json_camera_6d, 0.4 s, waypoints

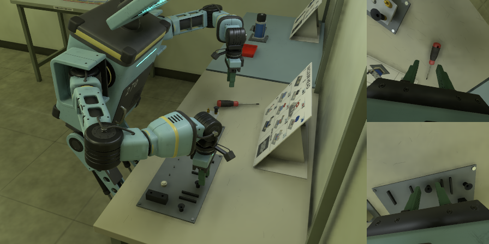R 69 183 1125, 0 82 58, -36 54 -76, 37. L 209 -179 1500, -1 82 57, -8 -57 82, 44. Base. Camera 856, 1 -82 -57
{"right": {"position": [0.069, 0.183, 1.125], "rotation": [0.934, 0.206, -0.292, -0.358, 0.541, -0.761], "gripper": 0.037}, "left": {"position": [0.209, -0.179, 1.500], "rotation": [-0.997, 0.032, -0.070, -0.076, -0.572, 0.817], "gripper": 0.044}, "base": [0.000, 0.000, 0.000]}

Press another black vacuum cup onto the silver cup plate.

{"right": {"position": [0.051, 0.196, 1.147], "rotation": [0.934, 0.207, -0.292, -0.358, 0.541, -0.761], "gripper": 0.037}, "left": {"position": [0.209, -0.179, 1.500], "rotation": [-0.997, 0.032, -0.070, -0.076, -0.572, 0.816], "gripper": 0.044}, "base": [0.000, 0.000, 0.000]}
